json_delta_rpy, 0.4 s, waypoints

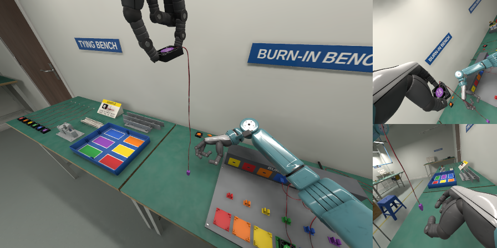R 475 -69 107, -69 44 -58, 54 84 0, 15, tips 18 26 106, 18 67 108, 6 44 74. L 426 30 498, 16 -20 -97, -62 74 -26, 25, tips 16 -15 124, 16 -65 125, 7 -45 62. Base. Head 0 37. Camera 176 0 517, 80 0 -60, 0 -100 0

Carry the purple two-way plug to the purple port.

{"right": {"position": {"x": -21.3, "y": 60.4, "z": -20.5}, "rotation": {"roll": -0.8, "pitch": -0.6, "yaw": 11.2}, "grip": 0.16, "thumb": {"thumb_x": -0.4, "thumb_y": -0.6, "thumb_z": 0.1}, "index": {"index_x": 0.1, "index_y": 0.6, "index_z": -0.1}}, "left": {"position": {"x": 0.0, "y": 0.2, "z": 0.1}, "grip": 0.10, "thumb": {"thumb_x": 0.4, "thumb_y": -12.1, "thumb_z": -1.2}, "index": {"index_x": 1.0, "index_y": 10.4, "index_z": -2.6}, "middle": {"middle_x": 0.0, "middle_y": 0.0, "middle_z": -0.1}}, "base": {"forward": 0.0, "left": -0.1, "turn_left": 0.0}}
